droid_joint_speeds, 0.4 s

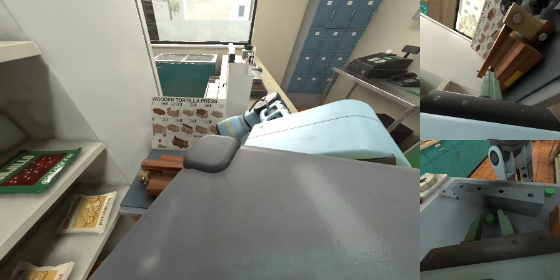R joints 68 78 -99 88 -55 92 -146, 178 -436 847, -69 52 -50, 60 80 0, 34. L joints 55 7 -100 101 -55 -48 -161, 336 -204 933, 61 -79 0, -20 -16 -97, 0. Torso joints 490. Base. Head -62 41. Camera 90 -74 1421, 35 -66 -66, -88 -47 0

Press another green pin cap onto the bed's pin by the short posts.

[-0.01, 0.00, 0.00, 0.00, 0.00, -0.03, -0.02, 1.00, 0.00, 0.00, 0.00, 0.00, 0.00, 0.00, 0.00, 1.00, 0.000, 0.000, 0.000, 0.000, 0.00, 0.00]
